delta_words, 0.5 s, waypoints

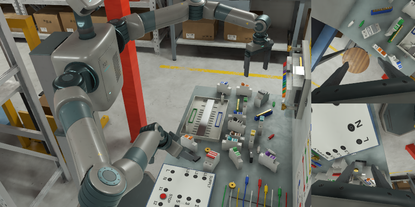R 32 926 862, 44 81 38, -63 -2 77, 64. L 446 865 1355, 0 100 0, -90 0 -44, 114. Base. Camera 977, -6 61 79, 100 9 0

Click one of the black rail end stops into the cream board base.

R right 9 near 4 tipaway 5 ccw 1 tipright 8 L right 0 B500500500
